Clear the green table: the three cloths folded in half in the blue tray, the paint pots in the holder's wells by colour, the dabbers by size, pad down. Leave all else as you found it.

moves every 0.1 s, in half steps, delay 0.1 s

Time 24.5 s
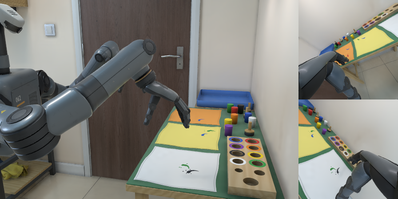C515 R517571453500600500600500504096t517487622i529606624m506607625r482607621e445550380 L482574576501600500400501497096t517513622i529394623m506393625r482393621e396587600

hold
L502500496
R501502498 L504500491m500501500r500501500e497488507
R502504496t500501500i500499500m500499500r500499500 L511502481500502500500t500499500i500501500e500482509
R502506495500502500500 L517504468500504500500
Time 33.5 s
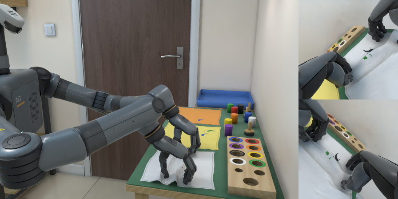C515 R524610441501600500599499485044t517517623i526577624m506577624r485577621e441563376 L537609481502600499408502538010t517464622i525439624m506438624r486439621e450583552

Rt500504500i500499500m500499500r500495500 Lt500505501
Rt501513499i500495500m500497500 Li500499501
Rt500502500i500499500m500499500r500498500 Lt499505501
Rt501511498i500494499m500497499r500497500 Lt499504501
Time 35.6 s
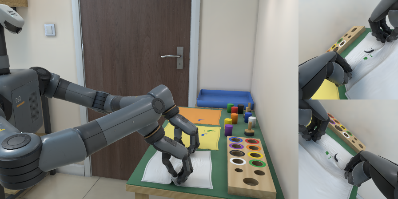C515 R524610441501600500599499485000t518545619i525559623m506561623r486558621e441563376 L537609481502600499408502538000t517457621i524443624m506443624r487447621e450583552

Rt504526485i498480491m500489496r500498500 Li498523489m500512494r500502500
Rt504527484i498479491m500488495r500498500 Lt505468481
hold
Rr500499500
Rt504528484i498478490r500499500
Rm500488495
Rr500499500
Rm500487495
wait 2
Rt504529483
Rr500499500 Lt505472484i498521490m500511495r500499500
L500502500t502487494i499510496m500504498r499494500
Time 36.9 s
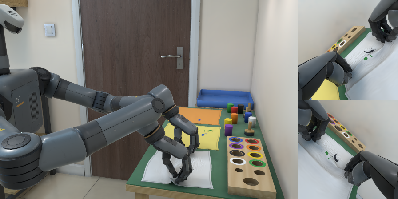C515 R524610441501600500599499485000t518545620i525559624m506560624r487555621e441563376 L537609481502600499408502538000t517457621i524443624m506443624r487449621e450583552

Ri498477490 L500500500t500506501i500498499m500496500r499489500
Lt500513502i501494500m500493500r499489500
Lt500514503i501493501
Lm500496501
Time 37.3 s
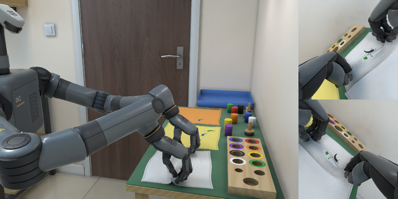C515 R524610441501600500599499485000t518545620i525559624m506560624r487554621e441563376 L537609481502600499408502538008t517464622i525440624m506439624r486438621e450583552

Li500496501r500498500
L500498500i500497500r500499500
L499494502t499504500i500496500m500498500r500498500
L499488502t499504500i500498500
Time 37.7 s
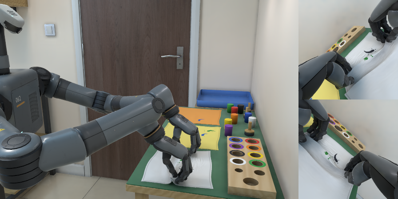C515 R524610441501600500599499485000t518545620i525559624m506560624r487554621e441563376 L537608481502600499408502538018t517471624i525435625m506436625r486436621e450583552

L497482501t500504500i500497500m500496500r500496500
L497480501t500502500
L494482504t500503500i500497500m500496500r500496500
L489484504r500497500
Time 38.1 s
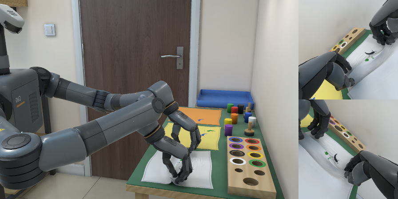C515 R524610441501600500599499485000t518545620i525559624m506560624r487554621e441563376 L536605481502600499408502538026t517475624i525432625m506432625r486432621e450582552

L487490505499500497500t500503500i500497500m500496500r500496500
L487494505
L489498506t500502500i500498500
L492500503
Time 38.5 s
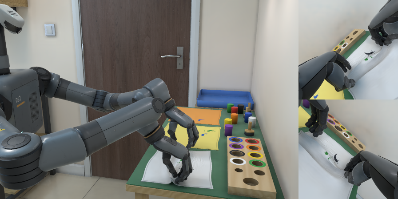C515 R524610441501600500599499485000t518545620i525559624m506560624r487554621e441563376 L533602482503600499408504538032t517477624i526429625m506428625r485428621e450582555

L495500502i500499500
hold
hold
hold
L505500498
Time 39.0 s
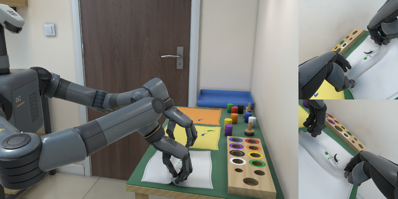C515 R524610441501600500599499485000t518545620i525559624m506560624r487554621e441563376 L532602483503600499408503538034t516478624i526428625m506428625r485428621e449583556

L511500496500498500500
L520502496500496500500
L527504494500496500500
L532502492500496500500
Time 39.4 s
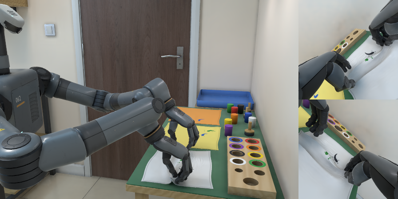C515 R524610441501600500599499485000t518545620i525559624m506560624r487554621e441563376 L535602482503600499407503537034t516478624i526428625m506428625r485428621e450582554

L535502491500496500500
L535502491500496500500
L532502492500496500500
L527506493501496498500
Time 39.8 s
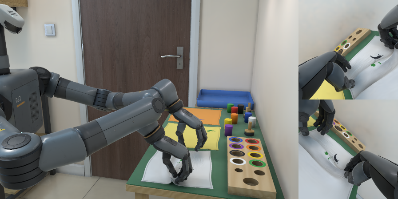C515 R524610441501600500599499485000t518545620i525559624m506560624r487554621e441563376 L542603480502600499406503534034t516478624i526428625m506428625r485428621e453579548

L524510495501496498500
L517514497500496500500
L512516497
L505516498498498499500
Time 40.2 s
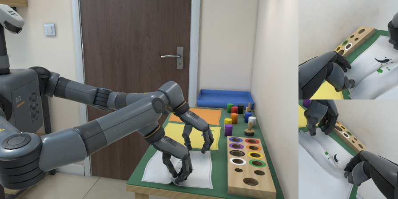C515 R524610441501600500599499485000t518545620i525559624m506560624r487554621e441563376 L547605479503600499405503531034t516478624i526428625m506428625r485428621e454577543

L503516499
L500514500501498498500
L500510500
L500506500
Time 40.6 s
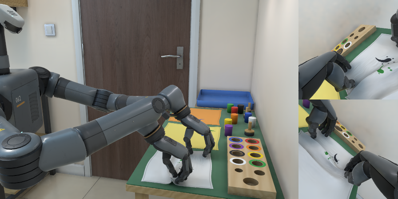C515 R524610441501600500599499485000t518545620i525559624m506560624r487554621e441563376 L548608479503600499405503530034t516478624i526428625m506428625r485428621e454579542

L500508500t501501500
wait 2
L503508499
L506508496499502502500
L511508494499504502500t501501500
